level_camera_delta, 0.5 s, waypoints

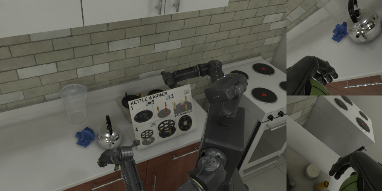R 292 1119 1369, 1 100 -1, 90 -1 43, 30, tips 15 24 124, 24 69 125, 7 70 125, -10 40 66, -21 39 60. L -106 1075 764, 1 100 0, 74 -1 -67, 42, tips 15 -18 124, 21 -75 126, 4 -76 125, -13 -76 122, -28 -78 109. Base. Camera 1206, 3 63 78, 100 -5 0

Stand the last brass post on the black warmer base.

R500534502501501501500t500500500i500500500m500501500r500500500l500500500 L500500500500500500501t500500500i500500500l500501500 B500500500
